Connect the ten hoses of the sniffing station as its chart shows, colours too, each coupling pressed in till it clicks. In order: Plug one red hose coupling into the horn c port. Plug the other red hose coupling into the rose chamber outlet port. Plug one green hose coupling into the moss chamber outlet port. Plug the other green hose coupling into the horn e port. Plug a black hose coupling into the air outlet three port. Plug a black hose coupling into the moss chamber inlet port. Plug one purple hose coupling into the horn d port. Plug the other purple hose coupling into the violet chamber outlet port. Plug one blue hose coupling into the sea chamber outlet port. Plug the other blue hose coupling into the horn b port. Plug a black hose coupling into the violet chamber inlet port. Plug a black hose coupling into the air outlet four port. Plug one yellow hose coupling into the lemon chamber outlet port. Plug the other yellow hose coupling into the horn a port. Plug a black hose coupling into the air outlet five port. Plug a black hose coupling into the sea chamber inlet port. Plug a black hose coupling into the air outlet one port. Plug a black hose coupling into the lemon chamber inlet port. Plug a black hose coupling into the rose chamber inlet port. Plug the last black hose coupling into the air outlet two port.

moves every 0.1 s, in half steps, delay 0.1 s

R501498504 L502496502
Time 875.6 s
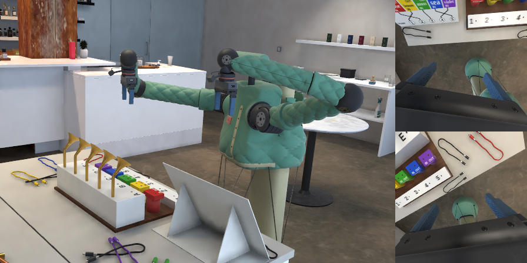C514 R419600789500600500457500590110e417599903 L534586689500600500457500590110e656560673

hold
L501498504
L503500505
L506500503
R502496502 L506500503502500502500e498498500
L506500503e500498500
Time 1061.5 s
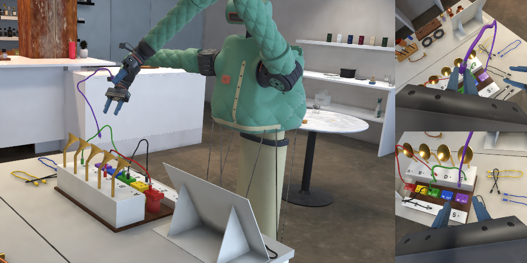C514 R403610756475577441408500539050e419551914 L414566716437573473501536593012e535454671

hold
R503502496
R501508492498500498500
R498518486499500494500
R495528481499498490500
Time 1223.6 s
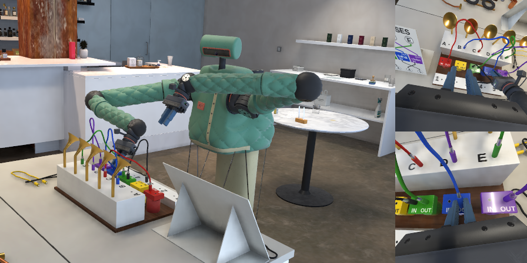C514 R415665722459575447421500561012e365613854 L470604693452577458433499574023e613550669

hold
hold
R494504499
R492504499
R490504499
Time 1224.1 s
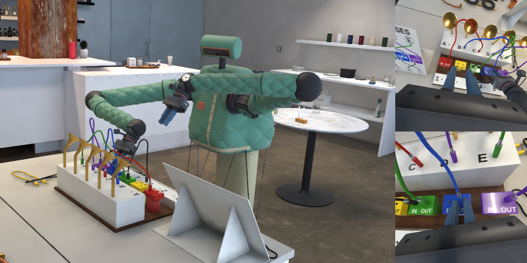C514 R414665721460575447421501561012e365613854 L470604693452577458433499574023e613550669

hold
hold
R494502503
R492504503
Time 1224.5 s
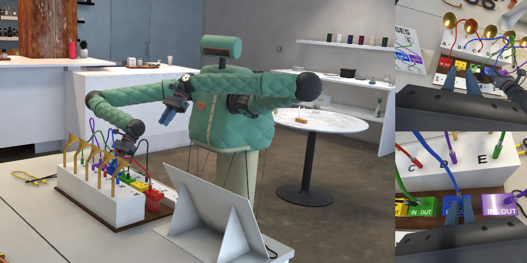C514 R414665721460575447421501561012e365613854 L470604693452577458433499574023e613550669

R492504503
R493504505
R495504505
hold
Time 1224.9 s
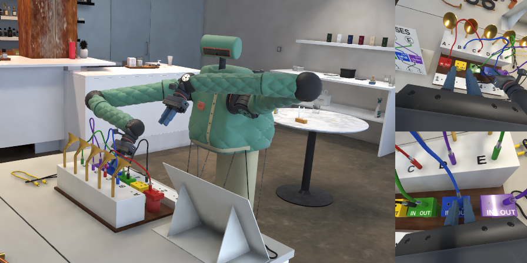C514 R413665721460574447421501561012e365613855 L470604693452577458433499574023e613550669

R497502506
R495504507
R497504508
R499504508
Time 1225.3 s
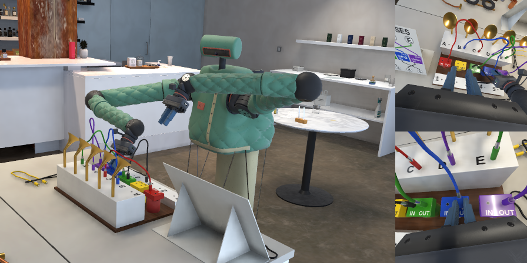C514 R412665722460574447421501561012e364613855 L470604693452577458433499574023e613550669

R499504508
hold
R501504508
hold
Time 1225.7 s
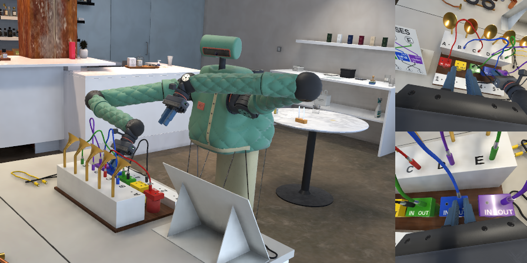C514 R412665722459574446421501561012e364613856 L470604693452577458433499574023e613550669

R501504508
R503504508
hold
R503504506
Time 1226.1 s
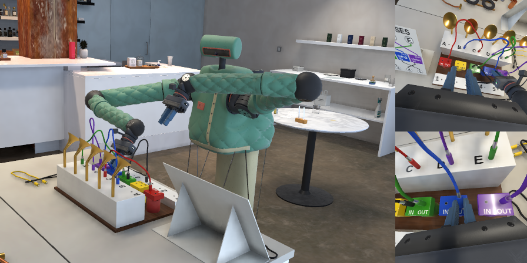C514 R412665723459574446421501561012e364613856 L470604693452577458433499574023e613550669

R505504507
hold
R507504507
hold
